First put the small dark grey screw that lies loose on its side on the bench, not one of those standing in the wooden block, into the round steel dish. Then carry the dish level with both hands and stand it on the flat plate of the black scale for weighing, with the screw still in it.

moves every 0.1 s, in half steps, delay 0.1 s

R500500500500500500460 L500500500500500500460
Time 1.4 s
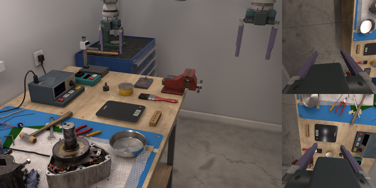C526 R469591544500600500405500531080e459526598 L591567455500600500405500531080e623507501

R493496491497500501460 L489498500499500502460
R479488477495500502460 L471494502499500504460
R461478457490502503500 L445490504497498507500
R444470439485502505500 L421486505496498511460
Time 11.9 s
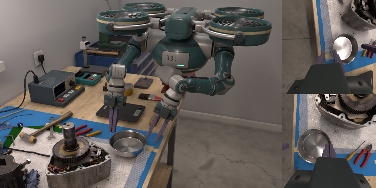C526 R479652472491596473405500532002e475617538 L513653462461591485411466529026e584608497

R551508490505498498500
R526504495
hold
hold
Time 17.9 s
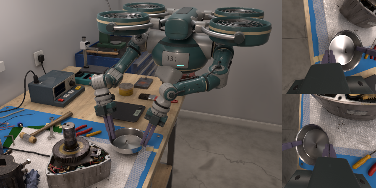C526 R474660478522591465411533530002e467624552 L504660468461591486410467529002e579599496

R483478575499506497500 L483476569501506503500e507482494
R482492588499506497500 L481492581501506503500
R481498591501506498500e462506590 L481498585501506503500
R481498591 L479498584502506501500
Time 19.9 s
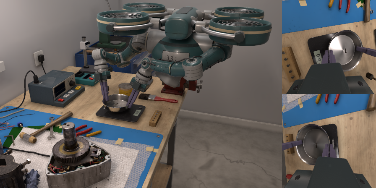C526 R458659555516591461417534544002e476625621 L487659539459591492417467544002e555598510

L500498500
hold
Le501494498
Le499482497
Le496472499
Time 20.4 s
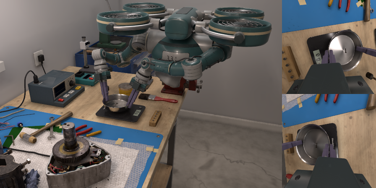C526 R458659555516591462417534544002e476625621 L487659539460591492417467544002e555597510

R500502500 L500500500e499474497
R500506500 L500506500e501488498
R500510500 L500510500e503498497
R500510500 L500510500
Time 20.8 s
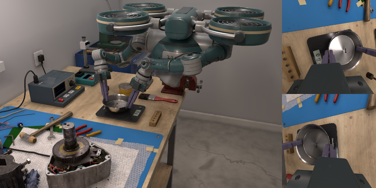C526 R459660555516591462417534544002e477625622 L487660539460591492417467544002e554594511

R498510499 L500510500
R498508499 L500508500
R500506500 L500506500
hold
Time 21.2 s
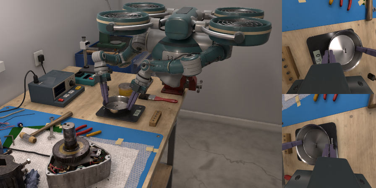C526 R458662555517591462417534544002e477626622 L487662539460591492417467544003e554594511

hold
R500500500500500500500
hold
hold
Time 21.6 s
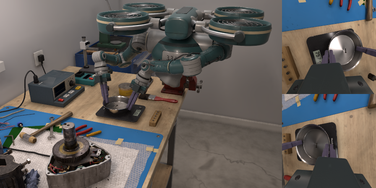C526 R458662555516591461417534544002e477626622 L487662539459591492417467544002e554594511

hold
R500500500500500500500
hold
hold
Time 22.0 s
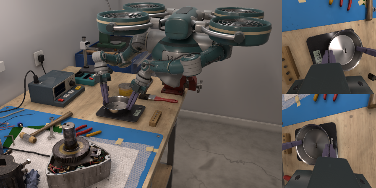C526 R458662555516591462417533544002e477626622 L487662539459591492417467544002e554594511

hold
R500500500500500500520 L500502500502500501520
hold
hold
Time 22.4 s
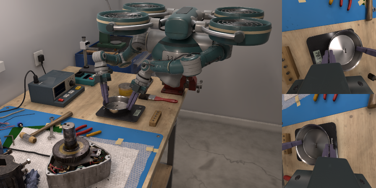C526 R458662555516591462417533544002e477626622 L487662539459591492417467544002e554594511

hold
hold
hold
hold
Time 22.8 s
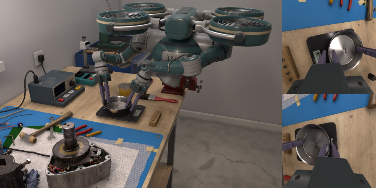C526 R458662555516591462417533544022e477626622 L487663539459591493417466544022e554595511

hold
R495484502499500497500 L503486497
R487466506 L506472496
R471446514 L508456490
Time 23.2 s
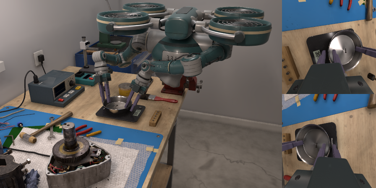C526 R458660555517591461417534544022e476625622 L488661539459591493417466544022e555593510

R459438522e462458509 L505446487
R446438528e462454509 L495444481
R443448529e467464502 L485452479
R452460524 L483464478
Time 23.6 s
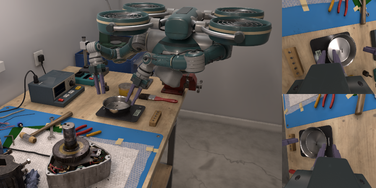C526 R449648560517591461417534544022e469617622 L488650536459591493417466544022e557588508

R467474517 L487476484
R484486509 L493486491
hold
hold
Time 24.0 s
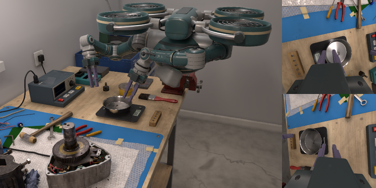C526 R443643563517591461417534544022e466615622 L485646533459591493417466544022e557586508

R500502500
hold
hold
hold
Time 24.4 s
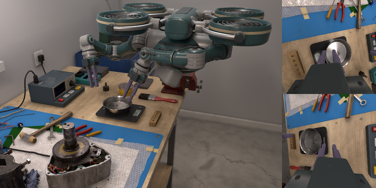C526 R443643563517591461417534544022e466615622 L485646533459591493417466544022e557586508

hold
hold
hold
hold
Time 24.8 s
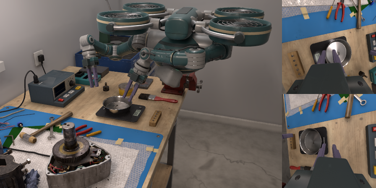C526 R443643563517591461417534544022e466615622 L485646533459591493417466544022e557586508

done
